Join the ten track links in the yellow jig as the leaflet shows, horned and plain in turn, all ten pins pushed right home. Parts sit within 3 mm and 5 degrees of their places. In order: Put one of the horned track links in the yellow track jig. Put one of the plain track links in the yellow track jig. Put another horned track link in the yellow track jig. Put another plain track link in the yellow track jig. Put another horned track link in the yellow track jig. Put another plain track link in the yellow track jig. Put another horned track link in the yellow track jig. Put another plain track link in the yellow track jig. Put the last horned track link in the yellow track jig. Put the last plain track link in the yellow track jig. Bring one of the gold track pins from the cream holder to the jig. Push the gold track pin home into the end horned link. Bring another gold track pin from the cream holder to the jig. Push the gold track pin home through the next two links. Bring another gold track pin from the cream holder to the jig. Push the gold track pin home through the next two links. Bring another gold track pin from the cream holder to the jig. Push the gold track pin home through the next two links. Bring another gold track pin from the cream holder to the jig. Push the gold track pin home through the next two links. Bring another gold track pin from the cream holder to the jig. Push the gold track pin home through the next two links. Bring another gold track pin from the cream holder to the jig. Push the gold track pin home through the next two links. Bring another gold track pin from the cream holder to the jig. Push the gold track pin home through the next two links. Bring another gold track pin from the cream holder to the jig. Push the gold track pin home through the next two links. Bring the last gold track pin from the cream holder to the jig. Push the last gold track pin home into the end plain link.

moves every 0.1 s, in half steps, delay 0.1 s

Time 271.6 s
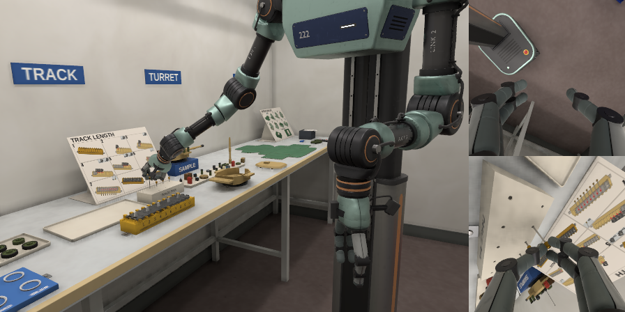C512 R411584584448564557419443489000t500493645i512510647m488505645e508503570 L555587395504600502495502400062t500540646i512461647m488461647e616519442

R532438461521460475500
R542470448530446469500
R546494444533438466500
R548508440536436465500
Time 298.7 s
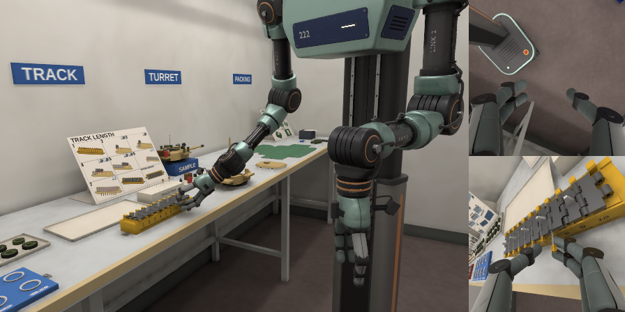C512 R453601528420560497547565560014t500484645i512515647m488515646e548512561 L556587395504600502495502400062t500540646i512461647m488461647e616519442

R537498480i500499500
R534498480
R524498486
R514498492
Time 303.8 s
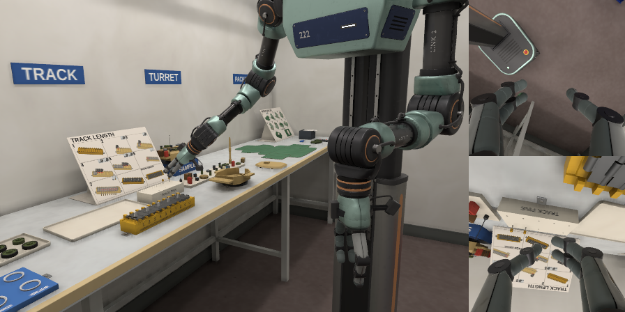C512 R434581576436565540451505413014t500484645i512515647m488515646e524495586 L556587395504600502495502400062t500540646i512461647m488461647e616519442

R479496553457566531500
R479494553459566534500
R481496554461566535500
R479502553463562536500
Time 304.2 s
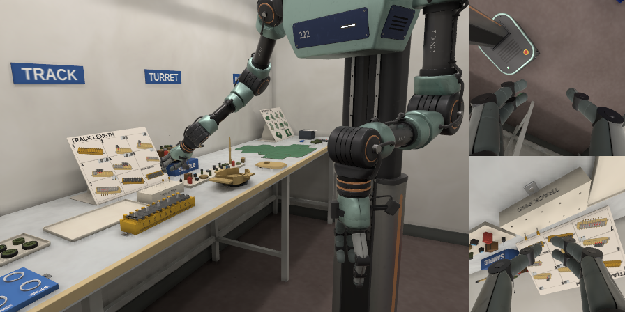C512 R428581589443565551419464454014t500484645i512515647m488515646e519494585 L556587395504600502495502400062t500540646i512461647m488461647e616519442

R476520553467556534500
R473538551474546529500
R476552537486526517500
R483556522
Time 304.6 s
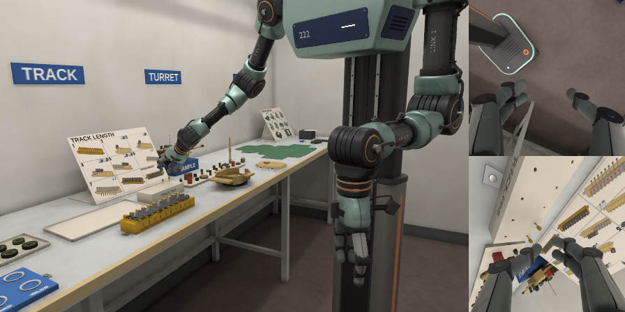C512 R423587599448564556418443489014t500484645i512515647m488515646e513499577 L556587395504600502495502400062t500540646i512461647m488461647e616519442

R492548509
R498534503
R502514501
hold
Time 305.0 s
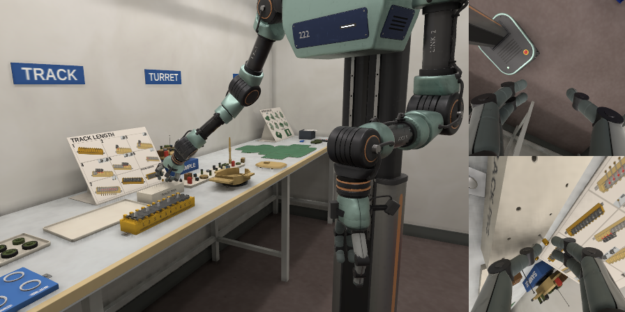C512 R421596601448564556419442490014t500484645i512515647m488515646e510504569 L555587395504600502495502400062t500540646i512461647m488461647e616519442

hold
hold
hold
hold
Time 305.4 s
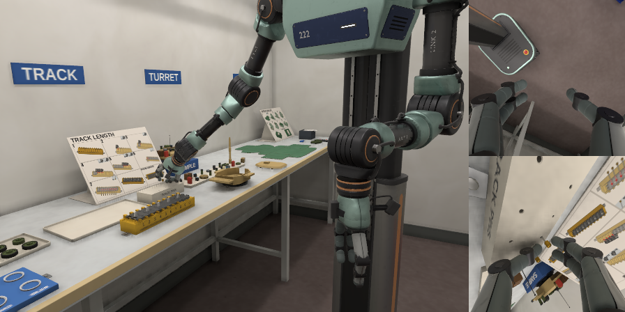C512 R421596601448564556419442490014t500484645i512515647m488515646e510504569 L556587395504600502495502400062t500540646i512461647m488461647e616519442

hold
hold
R504496498
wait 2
Ri500498499
Rt500504500i500494499m500496500
Ri500495500
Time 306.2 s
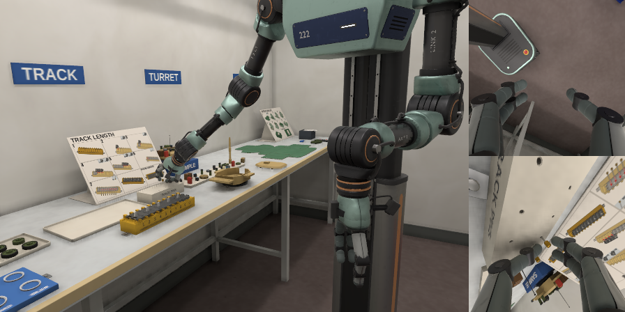C512 R421596601448564556419442490014t500484645i512514647m488515646e510504569 L556587395504600502495502400062t500540646i512461647m488461647e616519442

Rt500505500i500496500m500496500
Rt500505500i500496500m500496500
Rt500504500i500495500m500496500
Rt500505500i500499500m500496500
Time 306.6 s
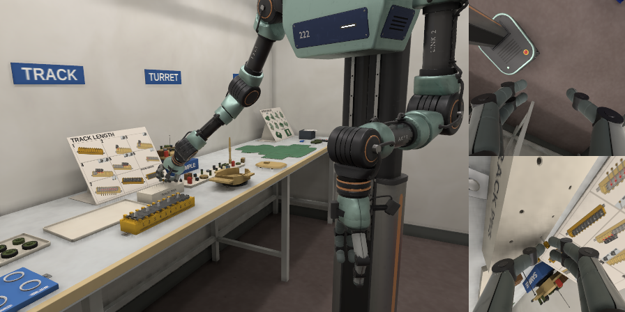C512 R421596601448564556419442490003t500490645i512510647m488510646e510504569 L556587395504600502495502400062t500540646i512461647m488461647e616519442

Rt500499500m500496500
Rt500499500m500496500
Rt500503498i500495498m500499499
Rt500508497i500493497m500498498
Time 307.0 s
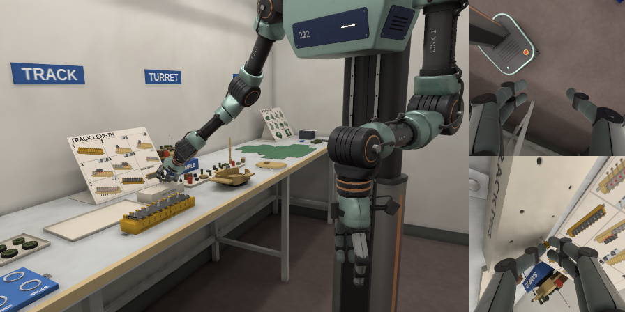C512 R422596601448564556419442490001t500490646i512510647m488506646e510504569 L556587395504600502495502400062t500540646i512461647m488461647e616519442

hold
Rt500505498i500495498
R502482501i500494498
R502458501
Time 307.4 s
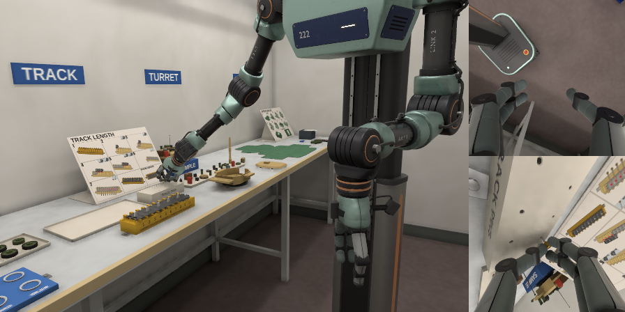C512 R422596601448564556419442490000t500492645i512509647m488505645e510503570 L556587395504600502495502400062t500540646i512461647m488461647e616519442

R502430501i500493498
R504410500
R512408486507488492500t500505498i500492497
R524426466516468479500t500506498m500499500
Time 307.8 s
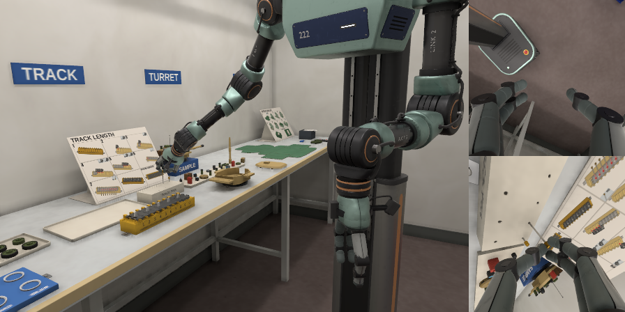C512 R422581601447564556419443489000t500492645i512509647m488505645e513492585 L556587395504600502495502400062t500540646i512461647m488461647e616519442

R537458448526452471500t500507497i500491496
R543486437532440465500m500498499
R545504434536436465500
R545510434538432466500
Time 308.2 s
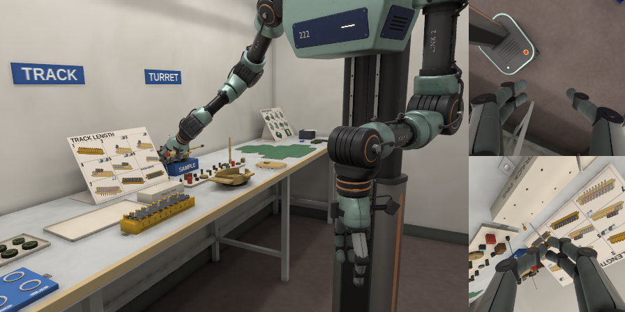C512 R429574590442566548420466450000t500493645i512509647m488504644e517486592 L556587395504600502495502400062t500540646i512461647m488461647e616519442

R545510434539434469500
R545510434540432470500
R545510434541432473500
R545510434542432476500
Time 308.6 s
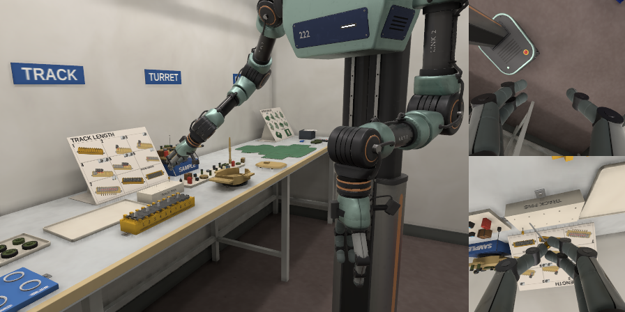C512 R437577576436567538450502413000t500493645i512509647m488503644e526489591 L556587395504600502495502400062t500540646i512461647m488461647e616519442

R545508434542432478500
R544508435541432480500
R544510435542432483500
R544510435546432485500
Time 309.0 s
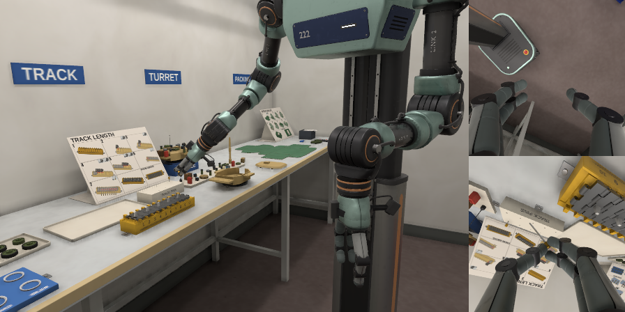C512 R446579562432568526498534406000t500493645i512509647m488503644e536493589 L556587395504600502495502400062t500540646i512461647m488461647e616519442

R542510434546432487500
R542510434547432490500
R544510435548432493500
R544510435547432495500
